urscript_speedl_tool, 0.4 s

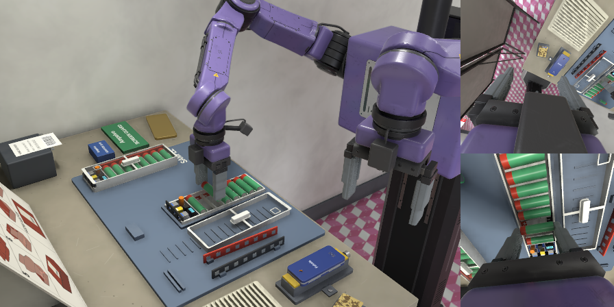R -43 648 953, 0 100 0, 57 0 -82, 65. L 228 438 606, 0 100 0, -80 0 60, 94. Base. Camera 1505, 0 51 86, 100 0 0

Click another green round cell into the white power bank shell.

speedl(in_tool([0.001, -0.001, 0.024, 0.00, 0.00, -0.02]), a=5) # right
rq_move(106) # right
speedl(in_tool([0.000, 0.000, 0.000, 0.00, 0.00, 0.00]), a=5) # left
rq_move(0) # left
set_base([0.000, 0.000, 0.000])
